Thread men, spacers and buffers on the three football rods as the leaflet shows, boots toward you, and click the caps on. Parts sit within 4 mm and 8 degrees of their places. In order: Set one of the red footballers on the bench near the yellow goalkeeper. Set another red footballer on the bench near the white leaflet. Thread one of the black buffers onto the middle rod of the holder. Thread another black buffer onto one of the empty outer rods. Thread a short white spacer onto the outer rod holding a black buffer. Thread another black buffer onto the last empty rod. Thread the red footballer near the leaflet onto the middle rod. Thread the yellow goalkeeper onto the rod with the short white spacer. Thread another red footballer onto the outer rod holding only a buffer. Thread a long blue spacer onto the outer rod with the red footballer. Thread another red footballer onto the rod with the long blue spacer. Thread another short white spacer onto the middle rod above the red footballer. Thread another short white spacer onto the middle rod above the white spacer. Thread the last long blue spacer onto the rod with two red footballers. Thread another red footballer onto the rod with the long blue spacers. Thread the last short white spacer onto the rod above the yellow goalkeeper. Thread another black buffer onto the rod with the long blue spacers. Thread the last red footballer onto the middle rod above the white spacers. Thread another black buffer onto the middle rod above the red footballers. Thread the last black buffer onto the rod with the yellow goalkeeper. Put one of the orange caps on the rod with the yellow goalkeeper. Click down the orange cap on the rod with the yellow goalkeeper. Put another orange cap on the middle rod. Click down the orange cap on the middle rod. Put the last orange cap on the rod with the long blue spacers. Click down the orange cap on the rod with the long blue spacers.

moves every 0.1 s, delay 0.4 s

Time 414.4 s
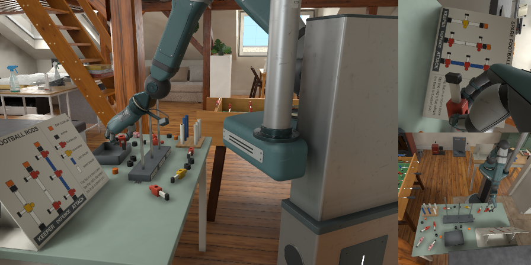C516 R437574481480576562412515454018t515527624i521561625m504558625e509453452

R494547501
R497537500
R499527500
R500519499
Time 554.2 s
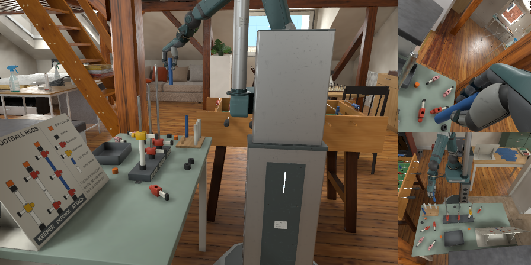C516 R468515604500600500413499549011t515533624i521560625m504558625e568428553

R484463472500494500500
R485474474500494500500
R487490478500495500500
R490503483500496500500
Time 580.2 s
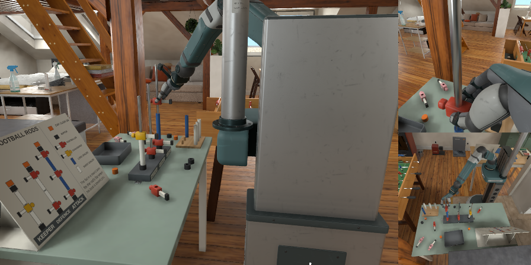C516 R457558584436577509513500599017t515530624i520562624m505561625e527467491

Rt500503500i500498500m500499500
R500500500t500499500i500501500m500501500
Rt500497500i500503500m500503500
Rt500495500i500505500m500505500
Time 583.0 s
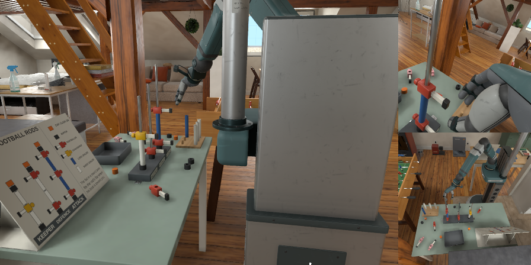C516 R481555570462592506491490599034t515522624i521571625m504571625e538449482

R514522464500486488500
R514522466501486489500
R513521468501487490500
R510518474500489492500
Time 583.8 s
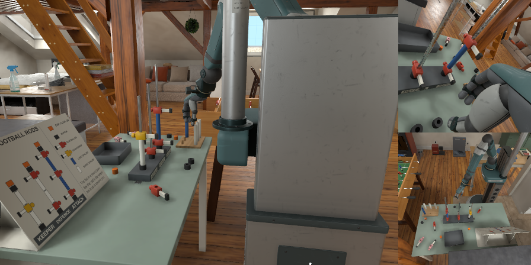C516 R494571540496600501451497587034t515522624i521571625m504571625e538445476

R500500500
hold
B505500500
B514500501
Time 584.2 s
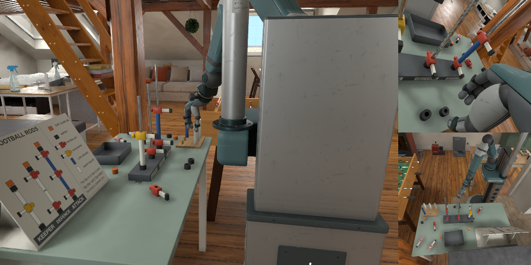C516 R496574537500600500447500585034t515522624i521571625m504571625e538445476

B524500501
B534500502
B543500503
B551500504
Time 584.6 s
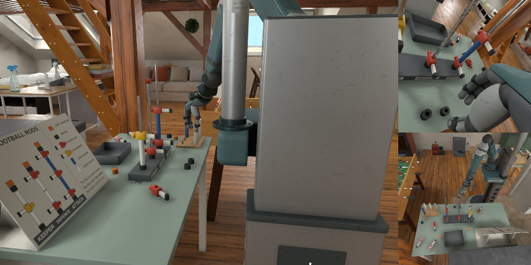C516 R496573538500600500447500585034t515522624i521571625m504571625e538445478

B557500504
B562500504
B567500504
B570500504
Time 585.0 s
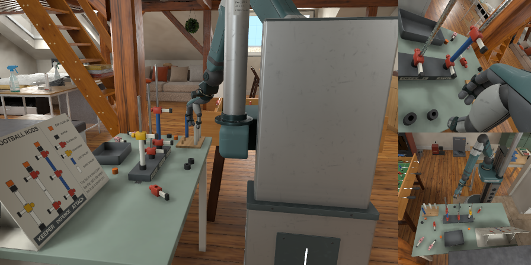C516 R498573552500600500447500585034t515522624i521571625m504571625e541445495

B571500504
B571500505
B570501505
B566501504
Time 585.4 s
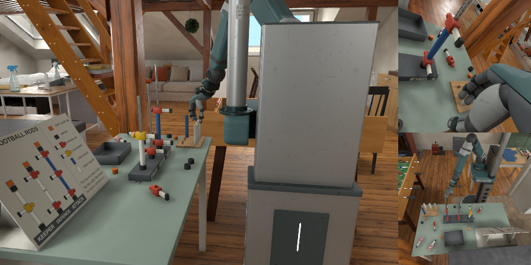C516 R501574578500600500446500584034t515522624i521571625m504571625e545445522

B561500502
B556500501
B549500503
B541500503
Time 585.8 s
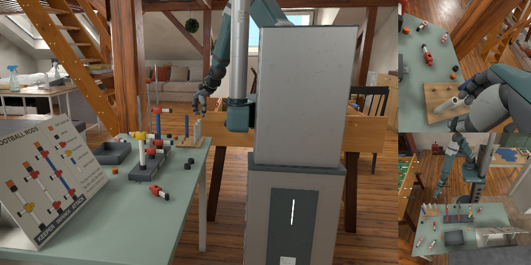C516 R504574606500600500444500583034t515522624i521571625m504571625e549445550

B531500502
B522500501
B512500501
hold
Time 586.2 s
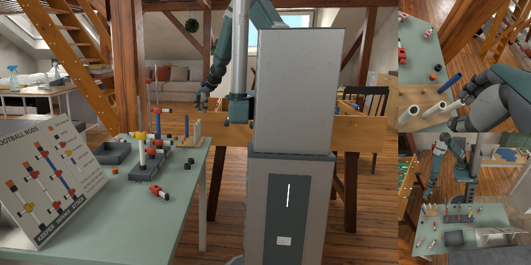C516 R507574628500600500444500583034t515522624i521571625m504571625e552445571

hold
hold
hold
hold
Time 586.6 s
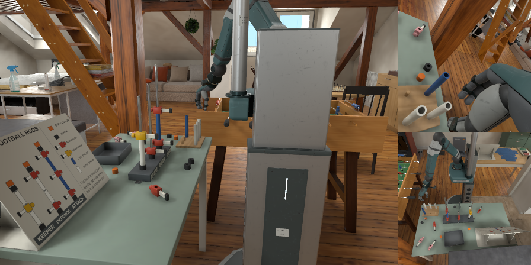C516 R508574636500600500444500583034t515522624i521571625m504571625e553445577

R495507507
R491516513
R490527516
R491534514
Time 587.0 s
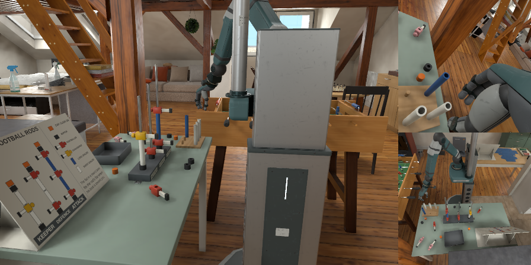C516 R508574635500600500444500583034t515522624i521571625m504571625e553445577

R495536508
R498534503
R500531501
R501530500t500505500i500497500m500495500
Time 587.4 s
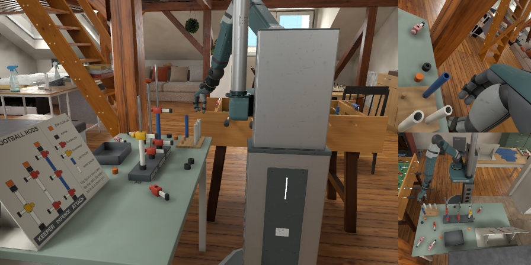C516 R505582640500600500444500583034t515522624i521571625m504571625e548454584

R500526500
R500520500i500497500m500495500
R500510500t500504500i500497500m500495500
R501503500t500504500i500497500m500495500
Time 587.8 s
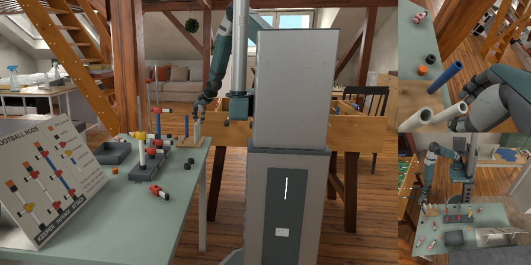C516 R504596642500600500444500583034t515522624i521571625m504571625e543464591

Rt500504500i500497500m500495500
Rt500504500i500497500m500495500
Rt500504500i500497500m500495500
Rt500504500i500497500m500495500
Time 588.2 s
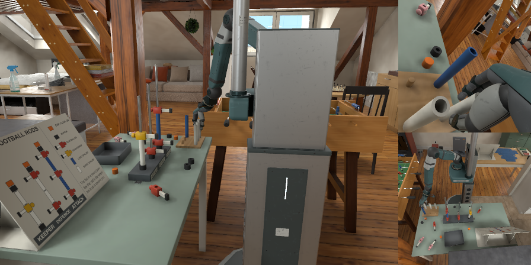C516 R504603642500600500444500583023t515528624i521567625m504564625e542468593

Rt500499500i500497501m499500500
Ri500497501
Ri500495500m500501499
Rt500502500i500497500m500499500
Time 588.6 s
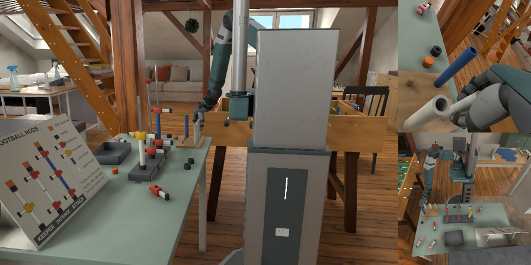C516 R504603642500600500444500583015t516532625i521564625m504559626e542468593

Rt500509498i500496498m501497499
Rt501514496i500494497m500495498
R499500499t501510497i500495498m500497499
Rt501511497i499494498m500496499
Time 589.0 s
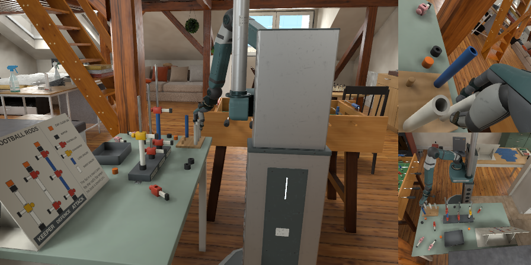C516 R504603642500600500444500583015t515530625i521560626m504559625e542468593

Rt501512497i499492498
Rt501512496i499491497m501495498
hold
hold
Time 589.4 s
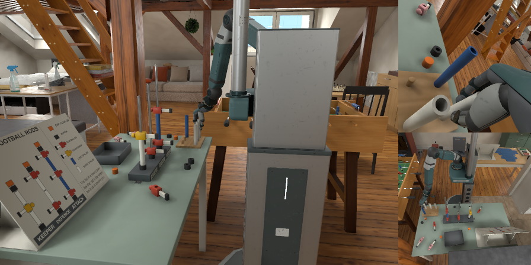C516 R504603642500600500444500583012t515533624i522561625m504558625e542468593

R500488500
R500475500
R499464499
R498459497
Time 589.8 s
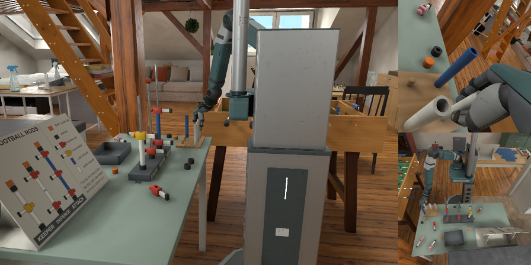C516 R504603642500600500444500583011t515533624i521560625m504558625e542468593

R494452494500498500500
R490448488500497500500
R487448481500495500500t501513496
R486451474500494499500t502515495i499490496m500494497
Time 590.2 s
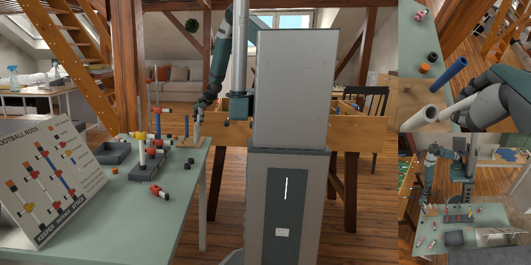C516 R503590641500600500444500583011t515533624i521560625m505558625e545458587

R485455468499493499500t502517494i499489496
R485458464499493500500t502518494
R484461460500492500500
R484463458500491500500
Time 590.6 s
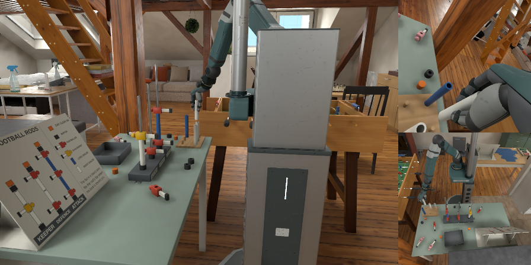C516 R499571636500600501439499579011t515533624i521560625m505558625e551444573

R483464457500490500500
R482464456499490500500
R482465455499490500500
R482466455499490500500
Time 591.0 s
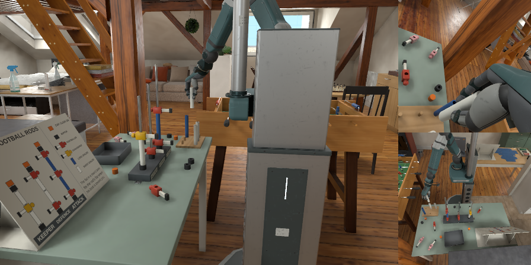C516 R493553621500600501431499572011t516533624i521560625m504558625e557434558

R481466455499489500500
R480466455499489500500
R478467455499489500500
R476468455500488500500
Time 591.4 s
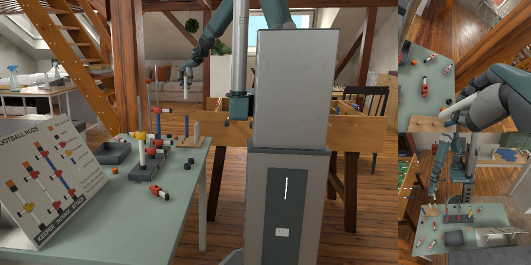C516 R486538603500600501421500561011t516533624i521560625m504558625e565429545

R473470455500488500500
R470471455499488500500
R467472456499489500500
R465475457499489500500
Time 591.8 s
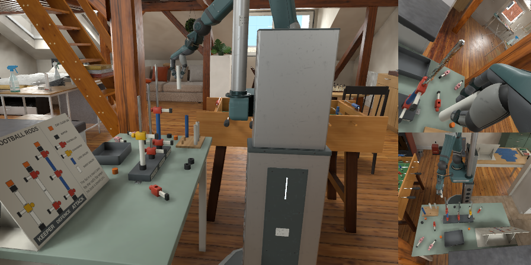C516 R476523584500600500411500546011t516533624i521560625m504558625e572427538

R464479459500490501500
R466485462500490501500
R472497470500493500500
R480509478499495500500
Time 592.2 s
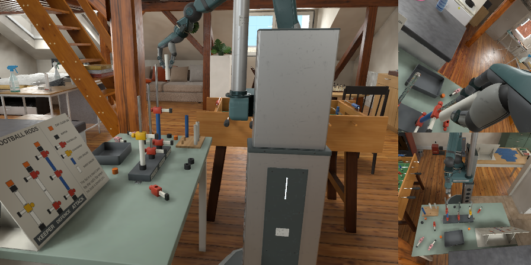C516 R465512569500600500405500533011t516533624i521560625m504558625e571427536

R489516487
R495517494t501512497i500492498m500496498
R499511498
R500504499
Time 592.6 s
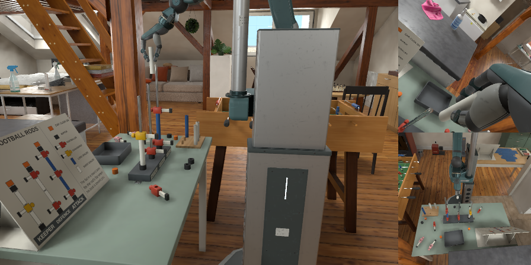C516 R453509556501600500402500521011t516533624i521560625m504558625e563429536

hold
hold
hold
R500502500
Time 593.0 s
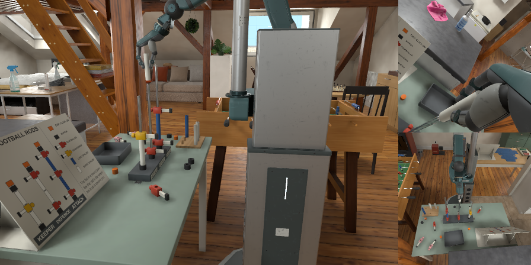C516 R450514554500600500402500519011t516533624i522560626m504558625e560429536

R500505500
R500506500
R500506500
R500506500
R500506500
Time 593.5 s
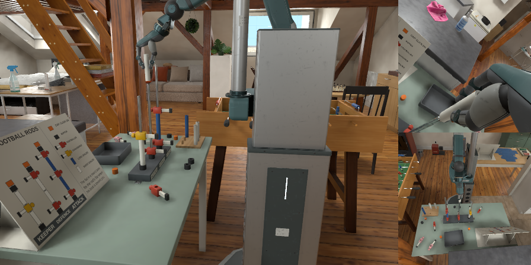C516 R450515554500600500402500519011t516533624i522560626m504558625e560429536

R500506500
R500505500
R501505500
R501505500
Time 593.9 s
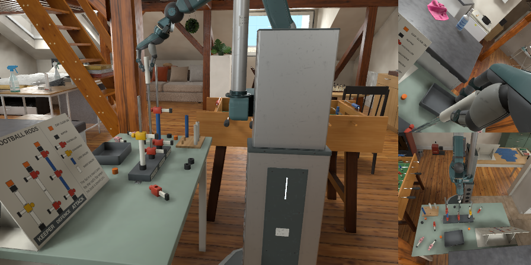C516 R450517554500600500402500519011t516533624i522560626m504558625e559430537

hold
R500501500
hold
R500500500
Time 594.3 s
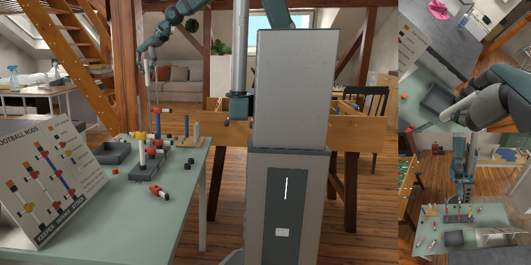C516 R450520554500600500402500519011t516533624i522560626m504558625e558430537

R500501500
R501508501
R501515501500501500500
R501516501497504501500
R501513501495508501500
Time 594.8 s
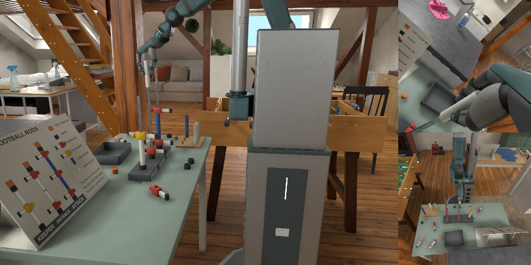C516 R450520554500600500402500519011t516533624i522560626m504558625e558430537

R501513502492511502500
R501515502491514503500
R501517502490515504500
R501518502490515504500
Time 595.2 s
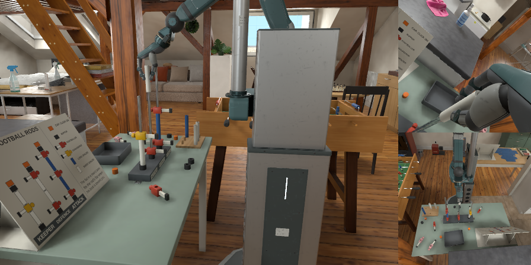C516 R451526554499600496403500525011t516533624i522560626m504558625e556431537

R502519502490515505500
R502519502490514506500
R502519501490514506500
R502519501490513506500
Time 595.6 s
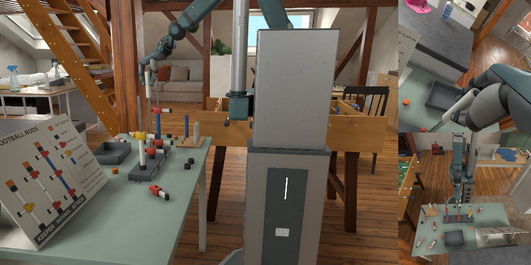C516 R451533554491598483410500544011t516533624i522560626m504557625e553432538

R502517501492511506500
R502517500494508505500
R501522500497504503500
R500530500
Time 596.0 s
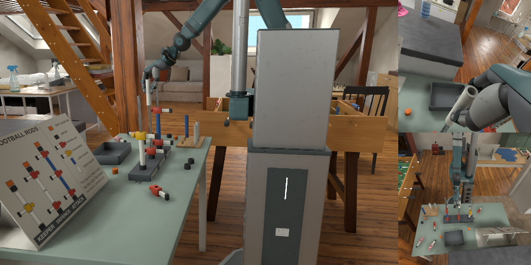C516 R451542554477593471422500563011t516533624i522560626m504558625e550433540

R500540500
R500548500
R500552500
R500553500
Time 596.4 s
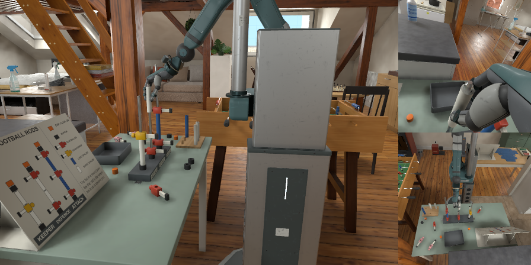C516 R451550555472591469426500567012t516532624i522560626m504558625e544436541

R500548500
R500541500
R500530500
R500520500
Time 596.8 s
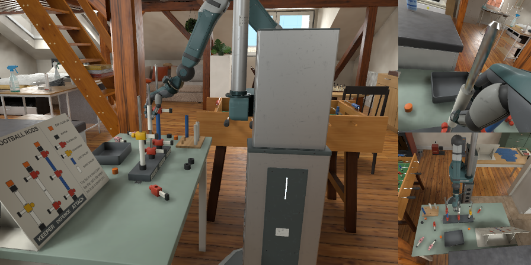C516 R451571555472591469426500567012t516532625i522560626m504558625e529447545

R500510500
Rt500510497i499493497m501497499
Rt500503499i500498499m500499500
Rt500499500i500501500m500501500
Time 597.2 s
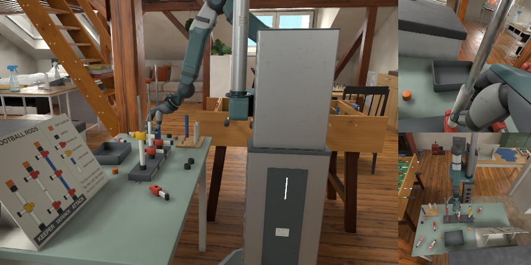C516 R451585555472591469426500567012t516532625i522560626m504558625e520456547

Rt500497500i500503500m500503500
Rt500495500i500505500m500506500
Rt500489499i500512499m500513500
Rt500492500i499509500
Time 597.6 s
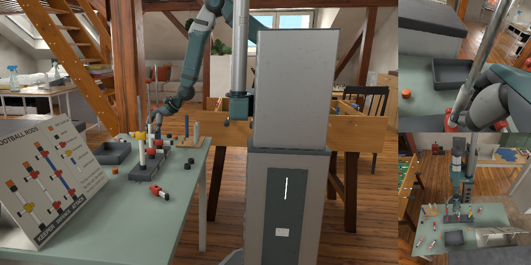C516 R451586555472591469426500567013t516531625i522561626m504558625e519457547

Rt499496500m500507501
Ri499501500
hold
hold
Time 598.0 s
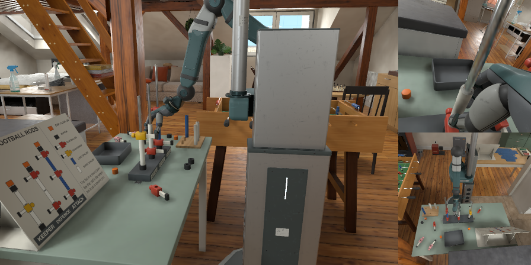C516 R451586555472591469426500567032t516523624i522571625m504569625e519457547

hold
R507497507500502500500
R514495514500504500500
R514495514502501500500
R511497510505497499500
R510499506506495498500
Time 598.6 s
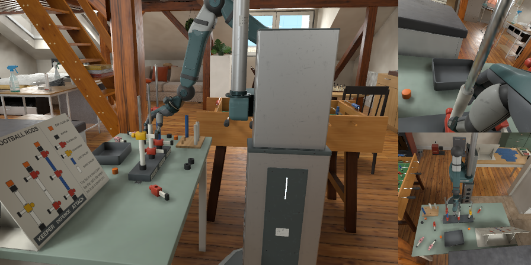C516 R453585556471591470427500568034t515522625i521571625m504571626e520456547

R511501503506495497500
R514503500506493497500
R518506497507491496500
R525512497508490494500
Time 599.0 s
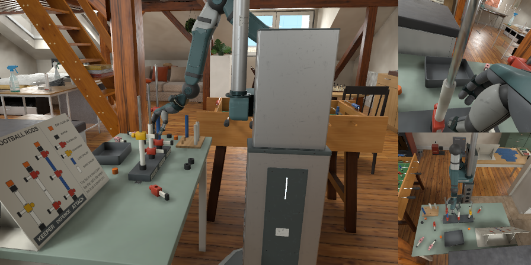C516 R458584560474593475424497565034t515522625i521571625m504571626e522454549

R532517500508490492500
R536518513507494490500
R537516528506498490500
R534510540504503491500
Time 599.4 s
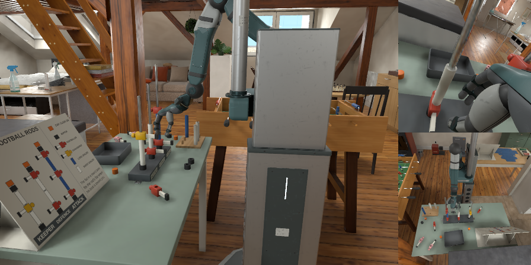C516 R465587560482596481418496557034t515522625i521571625m504571626e523454550

R531503547503506493500
R527493551503507495500
R523485553504508497500
R520479553504508499500
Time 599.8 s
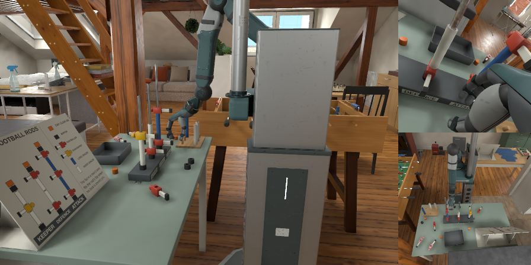C516 R481594569496599488415503553034t515522625i521571625m504571626e524455557

R519477553505508499500
R517478551505507499500
R516480547504507500500
R513485538503506500500
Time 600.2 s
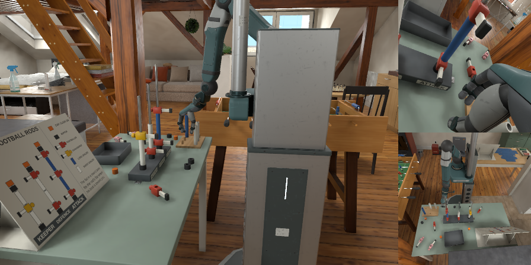C516 R491589590500600493422504563034t515522625i521571625m504571626e534450566

R510490528503504500500
R506495515
R503498506
hold
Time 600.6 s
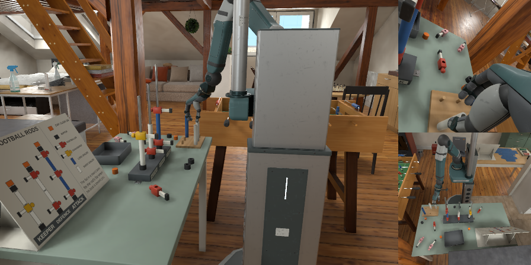C516 R497581608500600498429501570034t515522625i521571625m504571626e544446570

hold
R500512501
R500524500
R500531500
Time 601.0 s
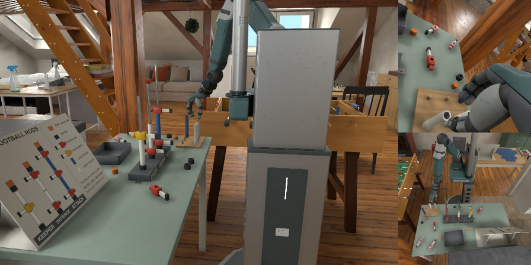C516 R499579612500600500430500571034t515522625i521571625m504571626e545445570

R500532500
R501532500500500500500
R501531500t500506500i500496500m500494500
R500526500
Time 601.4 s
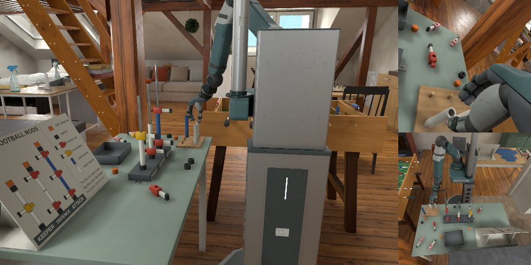C516 R498587612500600500430500571034t515522625i521571625m504571626e541451575

R500520500t500506500i500496500m500494500
R500511500t500505500i500496500m500494500
Rt500505500i500496500m500494500
Rt500504500i500496500m500494500
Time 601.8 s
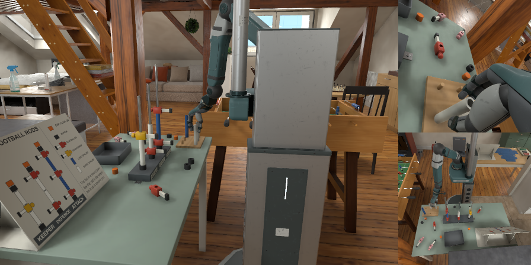C516 R499600612500600500430500571027t515526625i521569625m504567626e535461581

Rt500505500i500496500m500494500
Rt500503500i500496500m500494500
Rt500500499i500496500m500499499
Rt500505499i500499500m500497499
